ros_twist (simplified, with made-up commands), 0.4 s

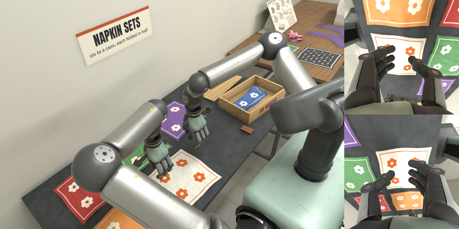R 504 -100 170, 0 0 -100, -100 0 0, 30, tips 0 -25 145, 23 23 147, 0 23 147, -23 23 147. L 504 109 170, 0 0 -100, 100 1 0, 30, tips 0 24 145, 23 -22 147, 0 -23 147, -23 -23 146. Base. Camera -4 435 934, 59 -49 -64, -69 -72 -9

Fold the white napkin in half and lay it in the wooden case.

right_twist: {linear: {x: -0.003, y: 0.001, z: -0.021}, angular: {x: 0.00, y: 0.00, z: 0.00}}
right_gripper: {position: 0.036}
right_thumb: {thumb_x: 0.000, thumb_y: -0.009, thumb_z: 0.000}
right_index: {index_x: 0.000, index_y: 0.008, index_z: 0.000}
right_middle: {middle_x: 0.000, middle_y: 0.010, middle_z: 0.000}
right_ring: {ring_x: 0.000, ring_y: 0.008, ring_z: 0.000}
left_twist: {linear: {x: -0.004, y: 0.000, z: -0.023}, angular: {x: 0.00, y: 0.00, z: 0.00}}
left_gripper: {position: 0.036}
left_thumb: {thumb_x: 0.000, thumb_y: 0.008, thumb_z: 0.001}
left_index: {index_x: 0.000, index_y: -0.009, index_z: 0.000}
left_middle: {middle_x: 0.000, middle_y: -0.008, middle_z: 0.000}
left_ring: {ring_x: 0.000, ring_y: -0.008, ring_z: 0.000}
cmd_vel: {linear: {x: 0.000, y: 0.000}, angular: {z: 0.000}}
